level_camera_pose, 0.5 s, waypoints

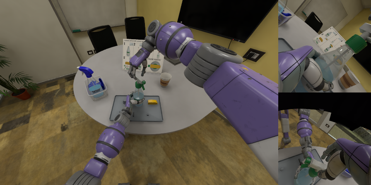R -3 323 418, 0 100 0, -85 0 -52, 34, tips 15 23 125, 24 71 125, 6 72 125, -10 40 66. L 6 506 423, 82 14 55, 56 0 -83, 62, tips 15 -11 124, 20 -90 127, 4 -87 125, -13 -89 122. Base. Head 0 48. Camera 590, 0 74 67, 100 0 0
R499581355500600500415500448034t500500500i500500500m500500500r500500500 L502626356582514555556500417062t500500500i500500500m500500500r500500500 B500500500 E500500

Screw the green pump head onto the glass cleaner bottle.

R499586355500600500415500448016t500510500i500490500m500492500r500500499 L502626356582514555556500417046t504451484i500522500m500521496r500508499
